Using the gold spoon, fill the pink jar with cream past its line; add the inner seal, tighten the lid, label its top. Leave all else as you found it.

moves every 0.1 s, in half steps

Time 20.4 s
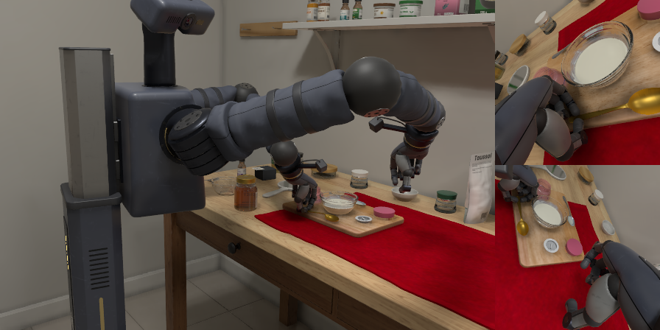C513 R593579537500600500502500600034t516513610i515581610m506544574r490540566l478539560e552512450 L544612586502600501445502417000t517465606i519445607m506457574r490460566l479460559e496535632

Lt501495498i501503499m500500497r500500497l501500497
Lm500500497r500500497
Lm500500497r500500497l500500498
Lt500496498i500503499m500500497l500500498
Lm500500497r500499498l500499498
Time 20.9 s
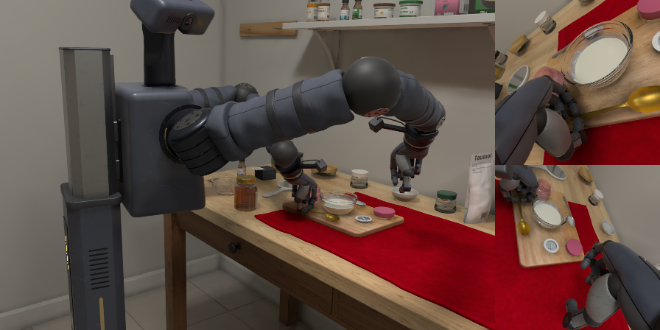C513 R593579537500600500502500600034t516513610i515581610m506544574r490540566l478539560e552512450 L543612586502600501445502417000t518464606i519445607m507456569r490460561l479460556e496535632

hold
L498496499
L494488498
L493478495
L491468492
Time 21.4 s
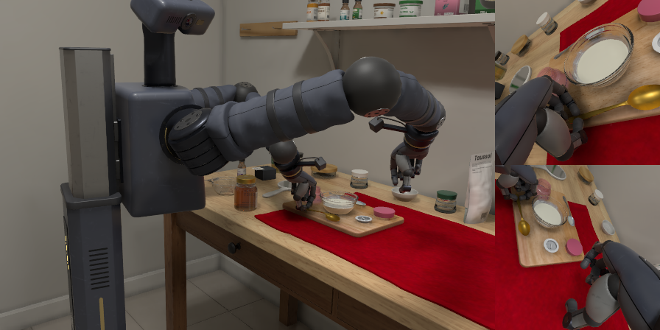C513 R593579537500600500502500600034t516513610i515581610m506544574r490540566l478539560e552512450 L543609585502600501445502417000t517464606i519446607m507456567r490459560l479459554e496534632

L491456492
L491444492
L491438492499494502500e495460496
L491436490497484503500e498456488
L495446487494476504500e502450479
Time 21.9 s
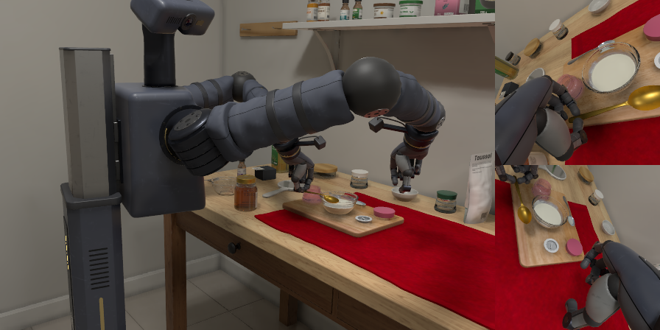C513 R593579537500600500502500600034t516513610i515581610m506544574r490540566l478539560e552512450 L540594583501600500450501414000t517464606i519446607m507456567r490459560l479459554e495525631

L499460487491466505500e508464477
L501472487491460507500e511484479
L502482490489458506500e512496481
L504488491489456506500e509484478
L502490490489456506500e509484478
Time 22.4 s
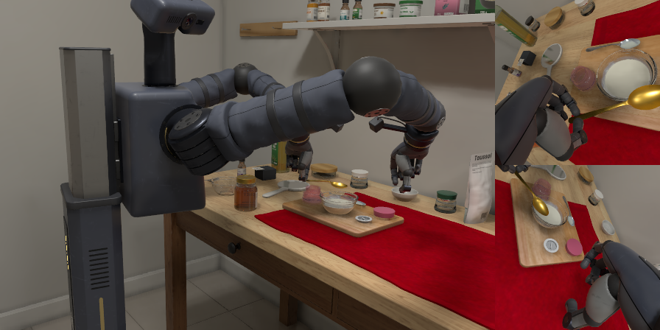C513 R594579537500600500502500600034t516513610i515581610m506544574r490540566l478539560e552512450 L540587579498600491484490402000t517464606i519446607m507456567r490459560l479459554e497519625

L503488488489458506500e506484481
L505488489489458506500e503478482
L504488491489456506500e504486484
L502488490488456508500e502484486
L502490490488458508500e502482486
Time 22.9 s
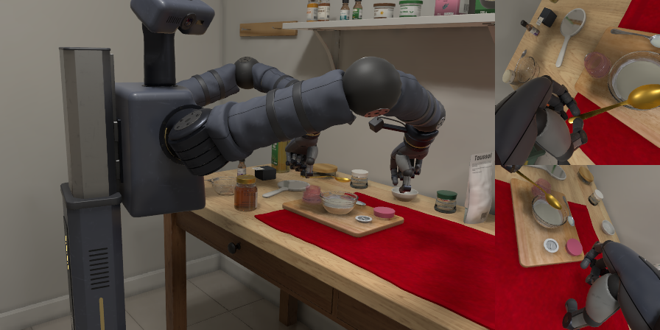C513 R593579537500600500502500600034t516513610i515581610m506544574r490540566l478539560e552512450 L541584576498598480522481404000t517464606i519446607m507456567r490459560l479459554e498514620

L502488490489458506500e500478485
L501490492491462505500e498480488
L501492494494472504500e499490493
L500496496495482502500
L501498498
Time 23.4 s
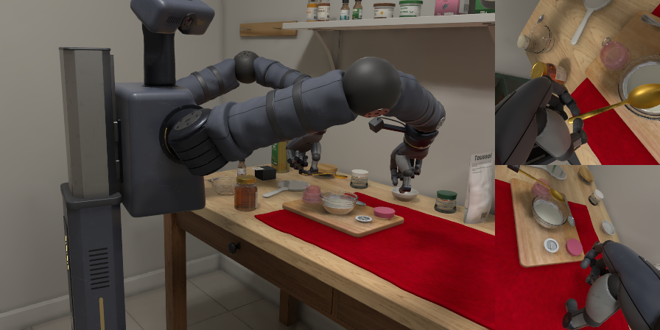C513 R593579537500600500502500600034t516513610i515581610m506544574r490540566l478539560e552512450 L541582573501596471554475419000t517464606i519446607m507456567r490459560l479459554e498511618

hold
hold
hold
L501502498497496507500
L503504499492490514500e508506491
L505506498487486521500e511504485
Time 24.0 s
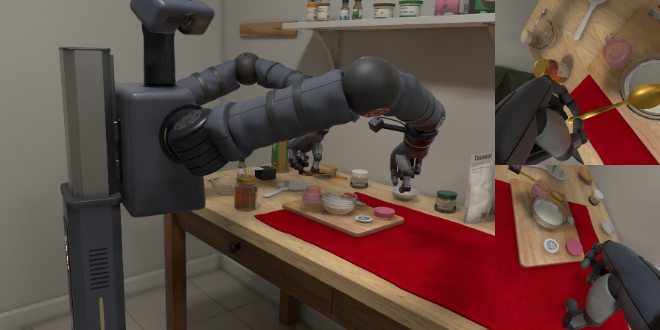C513 R593579537500600500502500600034t516513610i515581610m506544574r490540566l478539560e552512450 L542582573498595468558476422000t517464606i519446607m507456567r490459560l479459554e499512617

L507506499485484524500
L509508499485482526500
L513510501485482526500
L512518503485484524500
L510528502490488519500
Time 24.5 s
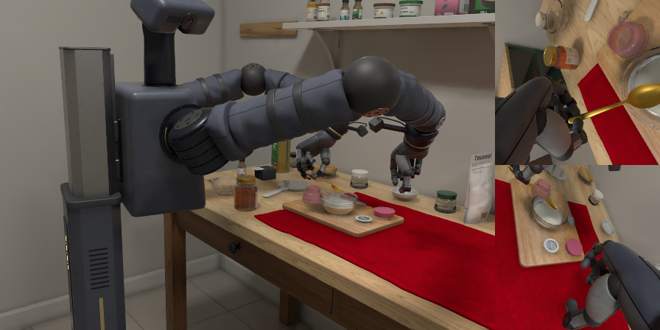C513 R593579537500600500502500600034t516513610i515581610m506544574r490540566l478539560e552512450 L544584572484588455573480435000t517464606i519446607m507456567r490459560l479459554e504521614

L506536502493492510500
L501538503
L504534506500500500500
L508524508
L510518507
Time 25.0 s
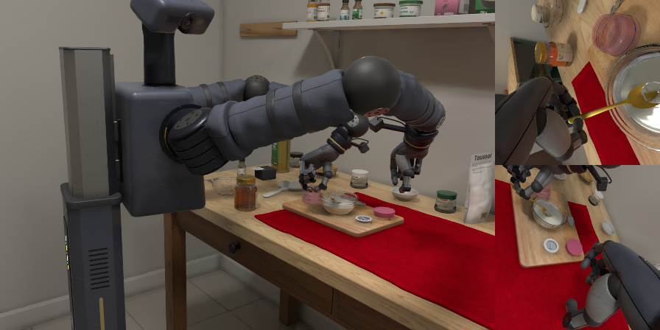C513 R593579537500600500502500600034t516513610i515581610m506544574r490540566l478539560e552512450 L545593573479584450578483439000t517464606i519446607m507456567r490459560l479459554e506528613

L510512507
L505506504
L502502501
hold
L500500500
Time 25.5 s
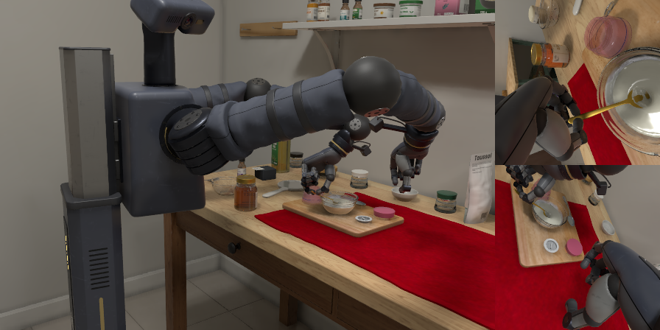C513 R593579537500600500502500600034t516513610i515581610m506544574r490540566l478539560e552512450 L547595574479584451578483439000t517464606i519446607m507456567r490459560l479459554e507530612

hold
Lt500498499i500501500
Lt500499500i500501500
L498500499497500501500t500501500i500499500
Lt500503500i500497500
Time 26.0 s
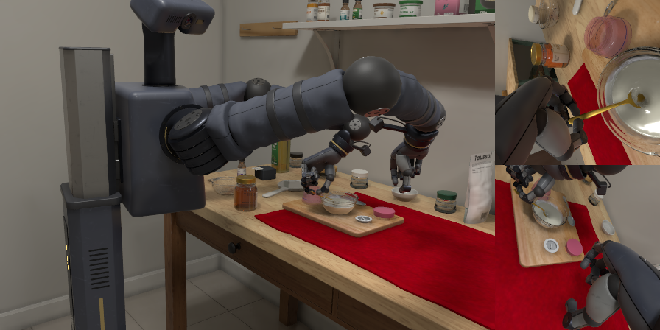C513 R593579537500600500502500600034t516513610i515581610m506544574r490540566l478539560e552512450 L547595574479584450578483439000t517465607i519446608m507456567r490459560l479459554e507530613

L501496503t500504500i499495500
L503486508t500507501i499491500m500500502r500500501l500500501
L505478513t500504500r500500502
L505476515m500500506r500501504l500500503e498482499
L504482510r500500504l500500502
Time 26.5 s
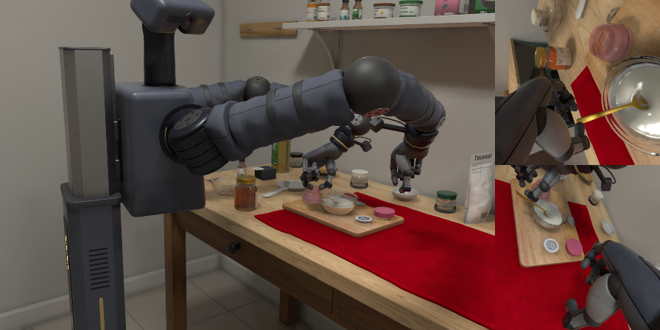C513 R593579537500600500502500600034t516513610i515581610m506544574r490540566l478539560e552512450 L548591577479584450578483439009t517471607i518436607m507457569r490460562l478459555e506528613

L502490505m500500505r500500504
Ll500500502
hold
hold
Lt500492507i502507502m499503503l501502502
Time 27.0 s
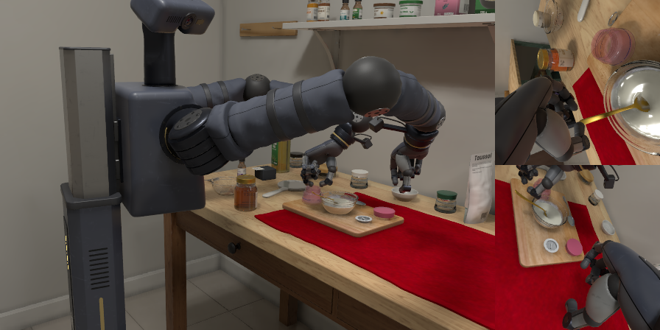C513 R593579537500600500502500600034t516513610i515581610m506544574r490540566l478539560e552512450 L548590577479584450578483439009t517471607i518436607m507457574r490460566l478459558e506527613

Lm499499508
Lt500494506i502507502m499497509
Lt500499505i502507501m499496509
Lt500502505i501507501m500495509
Lt499502505i500505502m500494509
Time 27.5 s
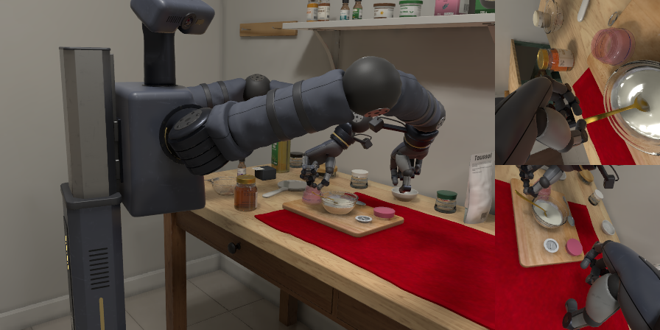C513 R593579537500600500502500600034t516513610i515581610m506544574r490540566l478539560e552512450 L548590577479584450578483439000t517465617i521447610m505454586r490460566l479461560e506527613

Lt499503504i500501503m500494509
Lt499503503i500498503m499495508
Lt499503503i500497504m500497506
Lt500503502i500497503m500498505
Lt500503502i500497503m500499505
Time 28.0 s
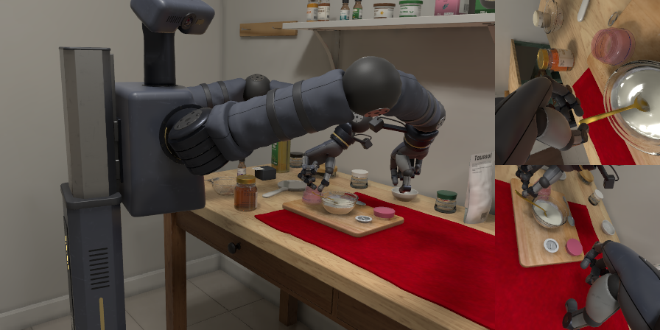C513 R593579537500600500502500600034t516513610i515581610m506544574r490540566l478539560e552512450 L548590577479584450578483439008t516469622i521445616m505447598r490460566l479461560e506527613

Lt500503502i500497503m500499505
Lt499503502i500497503m500499505
L499500502497498492500i500497503m500499505
L498500506491494485500i500497503m500499505
L497502512485492479500i500497503m500498505
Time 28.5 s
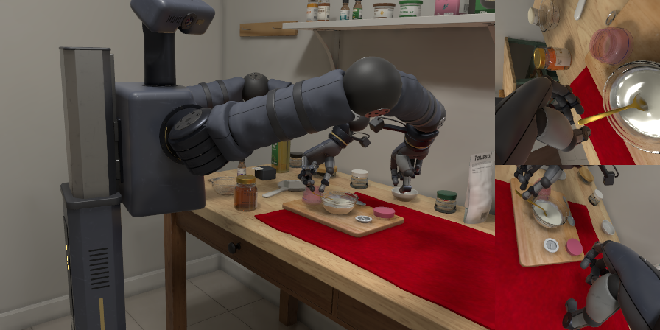C513 R594579537500600500502500600034t516513610i515581610m506544574r490540566l478539560e552512450 L548590577485583447578477442015t515473624i521441620m505445607r490460566l479461560e504526617

L496502514483490473500i500496503m500498505
L497502512482488471500i500496503m499498505
L496502509480490470500i500495503m499498504
L496504509480490470500i500496502m500497504
L497504512482488471500m500497504
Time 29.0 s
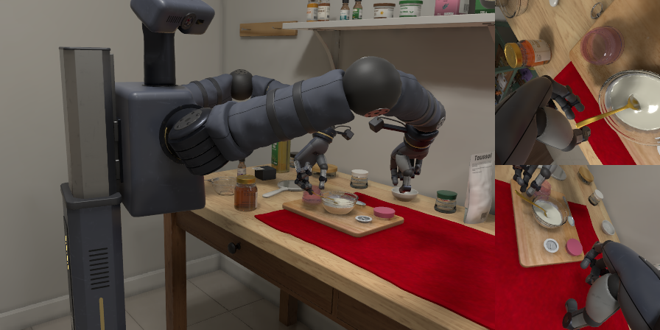C513 R593579537500600500502500600034t516513610i515581610m506544574r490540566l478539560e552512450 L548591580512573433572448455020t515473624i521434625m504442614r490460566l479461560e492525635

L497506512482488471500m500497504
L494506508481490472500m500497504
L493508506481490472500m500497504e447514547
L494508504482490471500m500497504e447514543
L494510504482490471500m500497504
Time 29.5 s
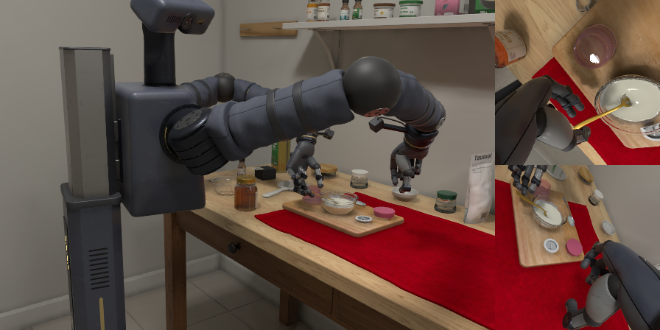C513 R593579537500600500502500600034t516513610i515581610m506544574r490540566l478539560e552512450 L548592582537554425558423473023t515473624i521433625m504437621r490460566l479461560e478529648

L492510503482490471500m500497504
L492510503480490470500m500497503
L491510501479490472500
L491510501481490472500
L493510501484490471500
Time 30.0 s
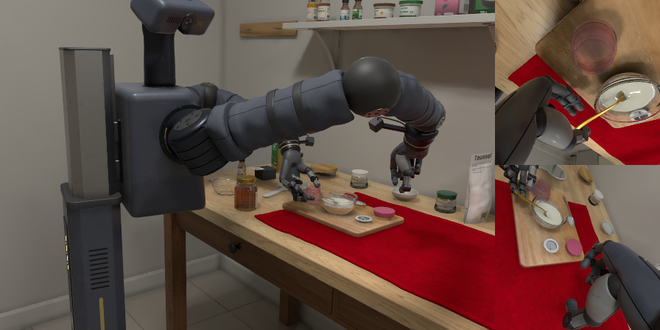C513 R593579537500600500502500600034t516513610i515581610m506544574r490540566l478539560e552512450 L547594582556528422536407493025t515473624i521433625m504433625r490460566l479461560e463538657

L496510500484490476500
L496508500488492482500
L497504501493496491500
hold
hold
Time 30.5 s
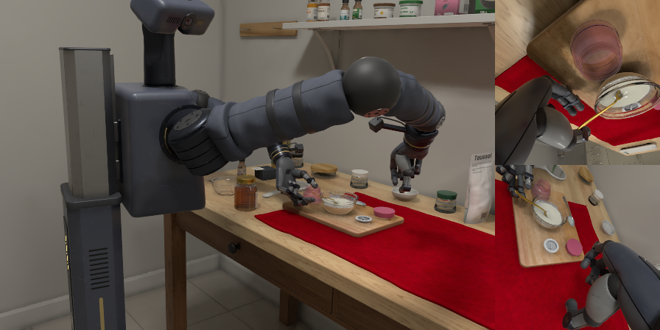C513 R593579537500600500502500600034t516513610i515581610m506544574r490540566l478539560e552512450 L546595582563512424523403504025t515473624i521433625m504433625r490460566l479461560e457543660

L507500490
L512500481
L516502478499500502500
L514502482
L507502490
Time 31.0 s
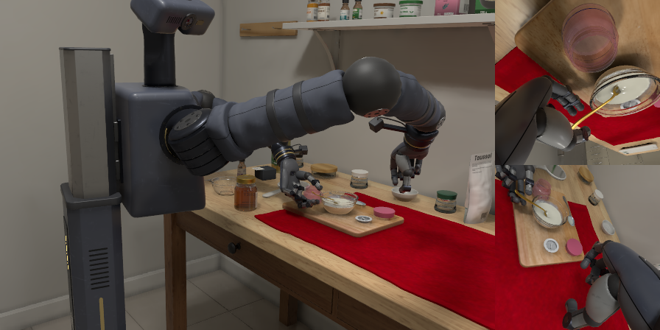C513 R594579537500600500502500600034t516513610i515581610m506544574r490540566l478539560e552512450 L550595578563512423524403504025t515473624i521433625m504433625r490460566l479461560e461543658

L502500496
hold
hold
Lt500492500i500507500m500507500
Lt501483499i501508500m500510499
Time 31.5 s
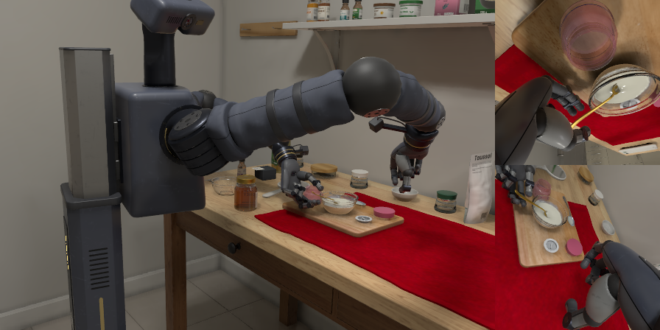C513 R593579537500600500502500600034t516513610i515581610m506544574r490540566l478539560e552512450 L550595578563512424524403504023t515472625i521434626m504434625r490460566l479461560e462543658

Li501509499m500511498
Li500511498m500511497
Lt500495499i499510498
Lt500495498i499511497m500507497
Lt500492496i498513495m500509496
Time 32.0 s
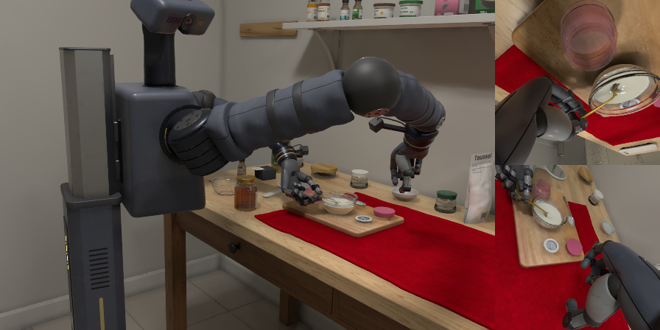C513 R593579537500600500502500600034t516513610i515581610m506544574r490540566l478539560e552512450 L550595578563512424524403504000t516460624i521446625m504448623r490460566l479461560e462543658

Lt500489495i498515493m501510495
Lt500486493i498515493m501510495
Lt501481492i500514493
Lt502475489i502513493m500506496
hold
